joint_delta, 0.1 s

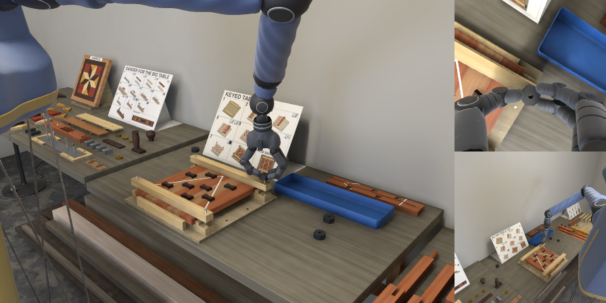R joints 67 85 -102 105 -50 -14 -166, 512 -672 101, 11 -2 -99, 3 -100 2, 23, tips 0 -24 158, 15 19 160, -15 24 160. Torso joints 900. Base. Camera -776 -993 724, 88 31 -37, 32 -95 -2

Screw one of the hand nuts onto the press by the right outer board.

R495501498500514496496485t500509496i500492496m500489495 B500500500
